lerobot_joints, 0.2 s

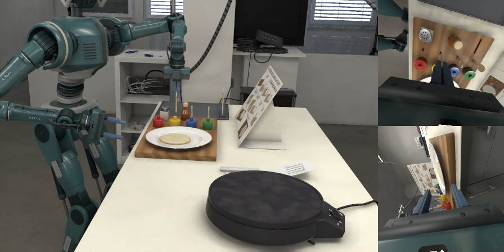R joints -37 44 -6 130 46 -6 74, 362 -197 921, 83 51 -24, -20 -12 -97, 50. L joints 106 36 -112 107 -81 75 -3, 435 138 1000, 0 1 -100, 94 34 0, 3. Torso joints 445. Base. Camera 1208 -1494 1432, -38 87 -30, 91 41 3
{"right_j1.pos": -37.2, "right_j2.pos": 44.0, "right_j3.pos": -5.7, "right_j4.pos": 129.6, "right_j5.pos": 45.6, "right_j6.pos": -5.8, "right_j7.pos": 74.1, "right_grip.pos": 45, "left_j1.pos": 106.0, "left_j2.pos": 35.9, "left_j3.pos": -112.1, "left_j4.pos": 106.6, "left_j5.pos": -80.7, "left_j6.pos": 74.9, "left_j7.pos": -3.4, "left_grip.pos": 3, "t1.pos": 444.9, "forward.pos": 0.0, "left.pos": 0.0, "turn_left.pos": 0.0}

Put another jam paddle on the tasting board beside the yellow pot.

{"right_j1.pos": -37.2, "right_j2.pos": 44.1, "right_j3.pos": -5.7, "right_j4.pos": 129.6, "right_j5.pos": 45.6, "right_j6.pos": -5.7, "right_j7.pos": 74.1, "right_grip.pos": 45, "left_j1.pos": 103.8, "left_j2.pos": 35.8, "left_j3.pos": -113.1, "left_j4.pos": 106.5, "left_j5.pos": -83.1, "left_j6.pos": 72.9, "left_j7.pos": -3.0, "left_grip.pos": 0, "t1.pos": 445.0, "forward.pos": 0.0, "left.pos": -0.1, "turn_left.pos": 0.0}
